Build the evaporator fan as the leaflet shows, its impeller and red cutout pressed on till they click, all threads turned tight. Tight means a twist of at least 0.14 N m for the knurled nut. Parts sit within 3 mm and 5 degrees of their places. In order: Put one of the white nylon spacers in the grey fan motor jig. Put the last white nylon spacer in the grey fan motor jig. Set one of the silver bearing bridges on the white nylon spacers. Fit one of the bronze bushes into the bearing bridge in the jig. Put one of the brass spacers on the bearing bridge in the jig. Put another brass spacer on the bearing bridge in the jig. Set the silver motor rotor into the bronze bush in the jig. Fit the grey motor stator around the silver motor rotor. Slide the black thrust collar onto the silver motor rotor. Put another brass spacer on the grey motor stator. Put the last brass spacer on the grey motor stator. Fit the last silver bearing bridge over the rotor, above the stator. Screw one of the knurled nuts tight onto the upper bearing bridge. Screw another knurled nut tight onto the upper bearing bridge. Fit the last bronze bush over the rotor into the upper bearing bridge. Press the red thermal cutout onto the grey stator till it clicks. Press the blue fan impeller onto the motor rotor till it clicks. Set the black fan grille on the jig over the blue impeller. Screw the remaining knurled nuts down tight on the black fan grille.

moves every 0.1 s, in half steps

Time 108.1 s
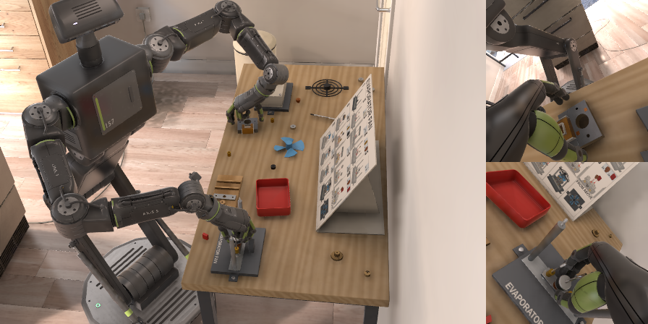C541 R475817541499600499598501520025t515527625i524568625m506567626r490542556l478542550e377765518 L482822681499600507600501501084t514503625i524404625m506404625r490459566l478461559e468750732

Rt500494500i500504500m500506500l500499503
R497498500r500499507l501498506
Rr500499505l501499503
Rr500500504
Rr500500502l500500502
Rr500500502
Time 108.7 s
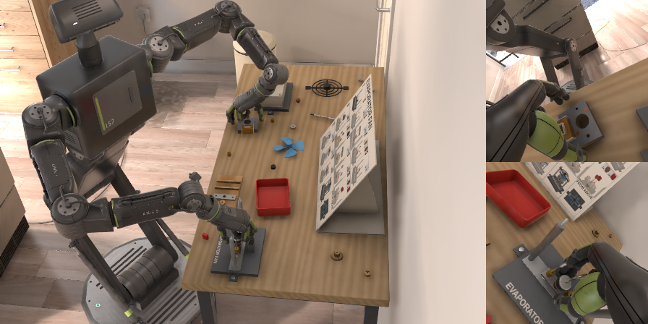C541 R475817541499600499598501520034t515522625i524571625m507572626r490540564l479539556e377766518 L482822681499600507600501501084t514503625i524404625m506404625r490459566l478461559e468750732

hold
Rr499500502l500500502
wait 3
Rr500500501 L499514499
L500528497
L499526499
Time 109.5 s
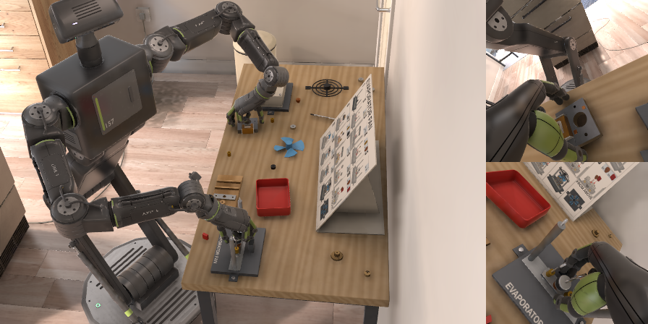C541 R475817541499600499598501520034t515522625i524571625m507572626r490540566l478539559e377765518 L482824681499600507600501501084t514503625i524404625m506404625r490459566l478461559e469751731

Rr501500501 L499516499
hold
L497500500
L497498500500500497500t501497500i500506500m500505500
hold
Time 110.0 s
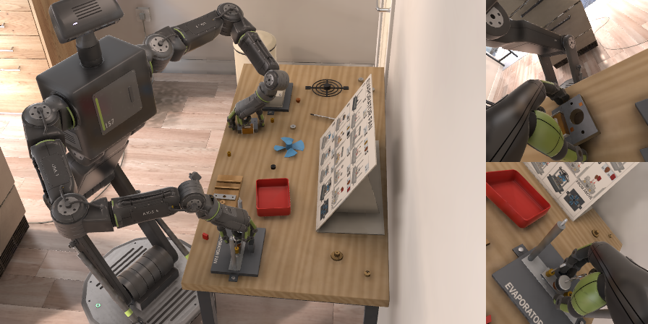C541 R475817541499600499598501520034t515522625i524571625m507572626r491540566l478539559e377765518 L482827680500600507600500501082t515502625i524405625m506405625r490459566l478461559e469752731

Lt500497500i500505500m500505500
Lt500497500i500505500m500505500
Lt500497500i500506500m500505500
Rr499499501 Lt500497500m500505500
Lt500497500i500499500m500505500
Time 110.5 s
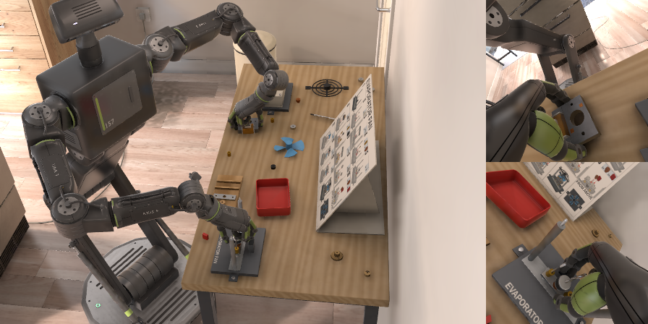C541 R475817541499600499598501520034t515522625i524571625m507572626r490540566l478539559e377765518 L482827680500600507600500501069t515497625i524414625m506413625r490459566l478461559e469752731

Lt500500499i500498500m500505500
Lt500495500i500504500m500503499
Lt501480500i499512500m500509499r500500498l501500498
Lt502466497i499518499m500515497r500500497
Lt502463495i499518498m500517496l501500497
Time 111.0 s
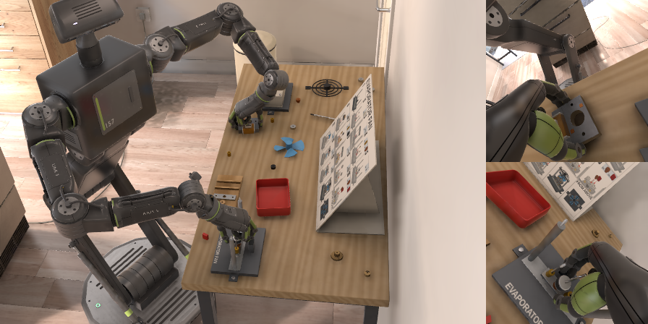C541 R475817541499600499598501520034t515522625i524571625m507572626r490540566l478539559e377765518 L482827680500600507600500501064t515495625i524415625m507415625r490459563l479461558e469752731

Rr500501500 Lt502463494i499520498m499519496r500500497
Rr501501500 Lr500500497l500500498
Ll500500498
Lr500500497l500499498
hold
R497496500 L497494500r500499497l500499498
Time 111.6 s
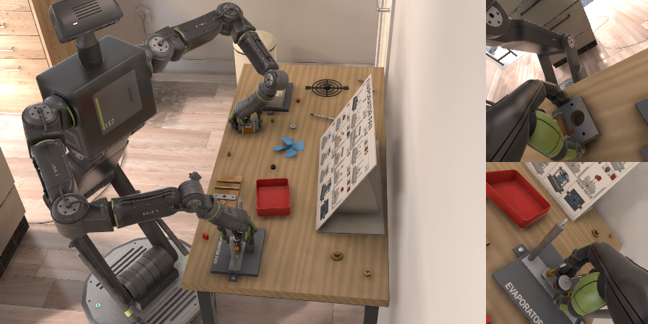C541 R475817541499600499598501520034t515522625i524571625m507572626r491541566l478539559e377765518 L482827680500600507600500501064t515494625i524416625m506415625r490459559l479460554e469752731

R497476500 L497474497
R497450500501498499500t500505500i500496500m500494500 L497450492
R497426503500492497500 L493446466500492500500r499499498l500499498
R498414509499488499500t500501500i500499501m500498500e507456495 L490450437500484500500
R501410517500486500500t500506499i499498500m500498499r499500499 L491460413500478500500
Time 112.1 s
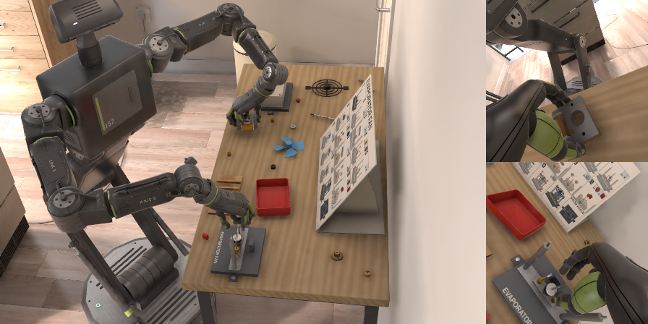C541 R475803542500600499597500524026t515526625i524568625m507567626r491541566l478539559e378759516 L481818673500600507600500507064t515494625i524416626m506416625r490458556l478458551e470752730

R500418527501488501500t500501500i500498500m500499500r499500500 L492466400500476500500e539518457
R479464529501502501500m500499500 L489470397499474501500
R450510528500516500500 L489466397499474499500
R423536510500518500500 L486468397499474499500
R408536497501512499500 L487466396499474499500
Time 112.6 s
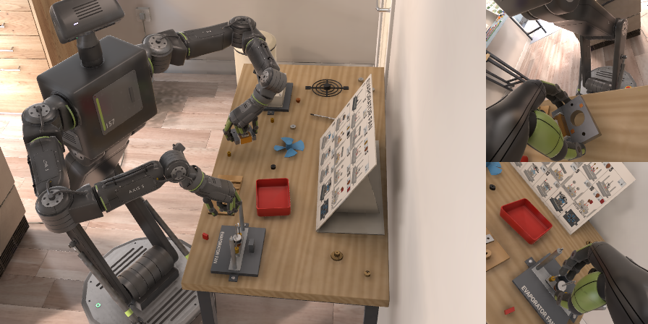C541 R464798548500600499598500520024t515527625i524566625m507566625r490541566l478539559e372756514 L478809643498600507595500532064t515494625i524416626m506416625r490458556l478458551e480757717

R402536491500508500500 L489466397500474500500
R403536490500508500500 L489466397500474500500
R412532492500508500500 L489464400497474500500
R422528493501506501500 L487460401497472500500e526496437
R439522495501504501500 L486456403499472499500e524490432
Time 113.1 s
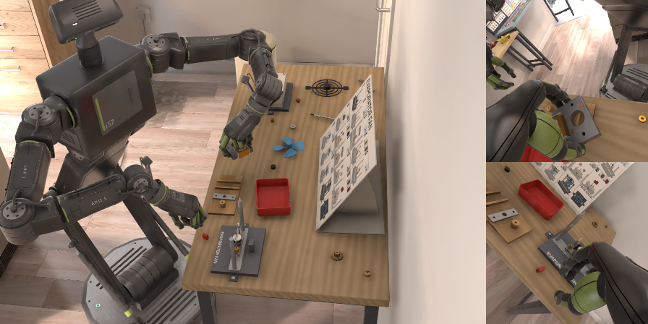C541 R442806546500600500599500513024t515527625i524566625m507566625r490541566l478539559e349760510 L475801618496600506585500553064t515494625i524416626m506416625r490458556l478458551e488759699

R457514496500504500500 L486454403499472499500e521490430
R477506498 L486454403500470500500e518488427
L486454406500472500500e515482424
R499498501e506492500 L486452406499472499500
Re501492499 L485452404499472499500
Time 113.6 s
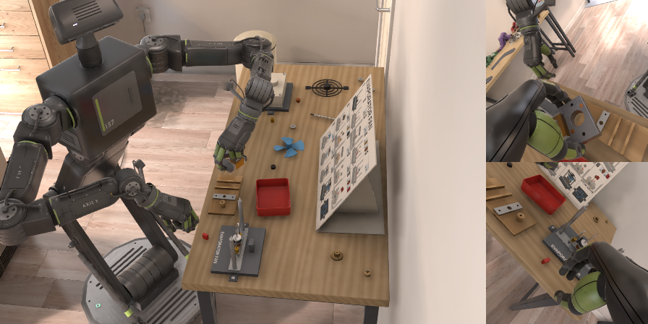C541 R437809545500600500599500512024t515527625i524566625m507566625r490541566l478539559e343760510 L471788589495600505566500575064t515494625i524416626m506416625r490458556l478458551e493755679

L486452406499470499500t501463493m500518496r500499500
L486454406499470499500
L487456404499472499500
L490464404500470500500
L506486405500468500500
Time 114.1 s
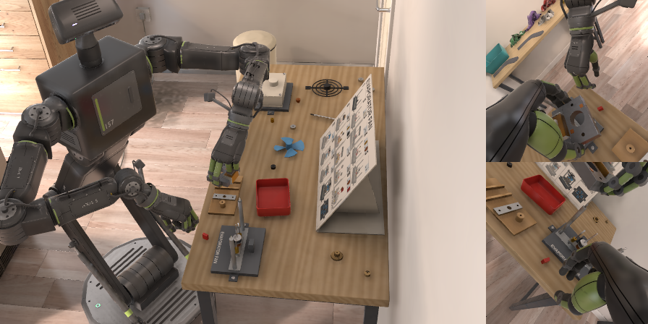C541 R437809545500600500599500512024t515527625i524566625m507566625r490541566l478539559e343759510 L468778563493600505543499590064t514494624i524416626m507415625r490457556l478458551e491748657

L520514407499468499500
L532542418499470499500e481508441
L538556429499472499500e479518448
L540564442499474499500e480526454
L532564453499478499500e482526464
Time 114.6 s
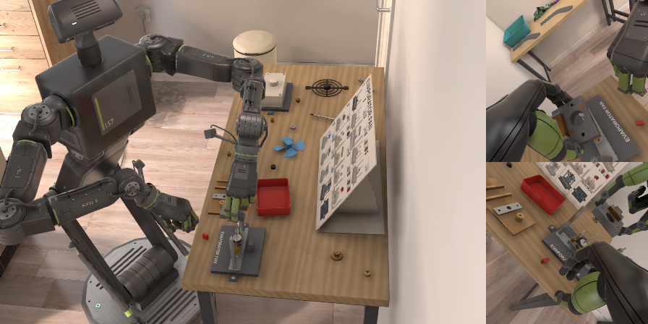C541 R437809545500600500599500512024t515527625i524566625m507566625r490541566l478539559e343759510 L477792541493600503518498598064t514494624i524416626m507415625r490457556l478458551e486750640

L520556475499488499500
L508542491499496499500t504463494i498519497
L503518500
L500504506
hold
